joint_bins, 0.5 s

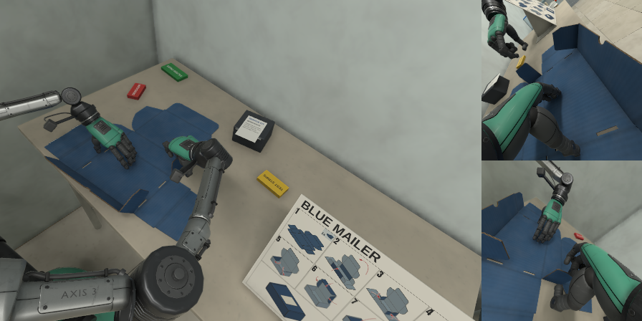R joints 54 42 -62 72 111 -55 -71, 535 -141 95, 6 22 -97, 21 95 23, 27, tips 16 18 106, 16 76 107, 6 44 74, -10 40 67, -21 39 60. L joints 31 22 -34 76 68 -72 -66, 477 81 15, 1 -3 -100, -9 99 -4, 96, tips 15 14 122, 21 -106 124, 4 -106 125, -13 -107 122, -28 -104 102. Torso joints 318. Base. Camera 136 -512 775, 59 25 -76, 52 -84 13

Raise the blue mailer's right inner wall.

120 154 123 131 132 105 93 73 128 128 128 128 128 128 128 128 128 128 128 128 128 128 128 128 128 128 129 128 128 128 237 128 128 128 128 128 128 128 128 128 128 128 128 128 128 128 127 128 128 128
